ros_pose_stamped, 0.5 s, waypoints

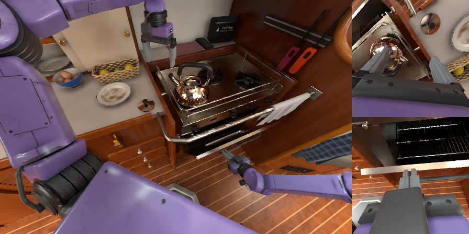R 437 -144 764, 60 58 -55, 73 -67 10, 6. L 522 261 1180, 0 0 -100, 0 100 0, 94. Camera 117 27 1436, 54 22 -81, 38 -92 0
right_pose: {position: {x: 0.4372, y: -0.1436, z: 0.7640}, orientation: {x: -0.795, y: -0.375, z: -0.452, w: 0.152}}
right_gripper: {position: 0.0058}
left_pose: {position: {x: 0.5219, y: 0.2610, z: 1.1801}, orientation: {x: 0.000, y: 1.000, z: 0.000, w: 0.001}}
left_gripper: {position: 0.0940}

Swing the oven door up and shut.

right_pose: {position: {x: 0.4102, y: -0.0932, z: 0.6568}, orientation: {x: -0.684, y: -0.453, z: -0.542, w: 0.181}}
right_gripper: {position: 0.0000}
left_pose: {position: {x: 0.5219, y: 0.2615, z: 1.1801}, orientation: {x: 0.000, y: 1.000, z: 0.000, w: 0.000}}
